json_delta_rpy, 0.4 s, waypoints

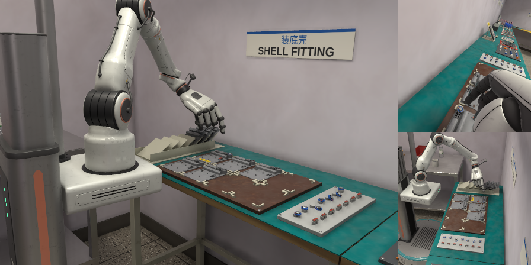R 612 201 118, 36 2 -93, 19 -98 5, 72, tips 22 2 176, 21 130 178, 9 62 105, -14 57 94, -31 56 84. Base. Camera -341 -998 456, 58 78 -23, 81 -59 2

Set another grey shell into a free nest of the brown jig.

{"arm": {"position": {"x": -10.9, "y": 130.4, "z": -4.0}, "rotation": {"roll": 1.5, "pitch": -8.4, "yaw": 0.2}, "thumb": {"thumb_x": -0.1, "thumb_y": 0.3, "thumb_z": 0.0}, "index": {"index_x": -0.4, "index_y": 0.7, "index_z": 0.0}, "middle": {"middle_x": 0.0, "middle_y": 0.0, "middle_z": -0.4}, "ring": {"ring_x": -0.2, "ring_y": 0.0, "ring_z": -0.1}, "little": {"little_x": 0.6, "little_y": 0.2, "little_z": -0.8}}, "base": {"forward": -0.1, "left": 0.0, "turn_left": 0.0}}
